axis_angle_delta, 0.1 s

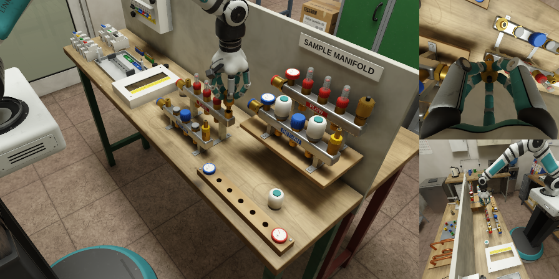R 634 -136 207, 0 0 -100, 58 81 0, 28, tips 0 -21 146, 21 -7 146, 13 18 146, -13 18 146, -20 -7 145. Base. Camera 93 -744 768, 45 59 -68, 78 -62 -2

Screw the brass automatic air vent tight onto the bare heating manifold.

position: 0.1 0.0 -1.2; gripper: 1.3; thumb: 0.0 1.1 -0.6; index: -1.4 0.5 -0.8; middle: -1.1 -1.5 -1.0; ring: 0.9 -1.3 -0.8; little: 1.5 0.5 -0.8
base: 0.0 0.0 0.0
